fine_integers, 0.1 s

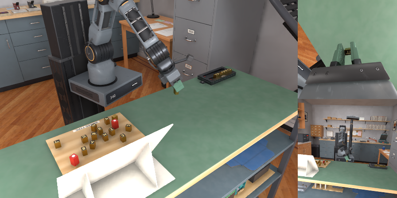R 516 24 962, 27 42 -87, 83 -55 0, 19. Base. Camera 975 -764 1442, -53 67 -51, 79 61 -2
51573,2425,96158,-24828,-13357,-6569,1897,0,0,0

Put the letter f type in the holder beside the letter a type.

52237,9033,96152,-24301,-14056,-6483,0,7,-1,-2
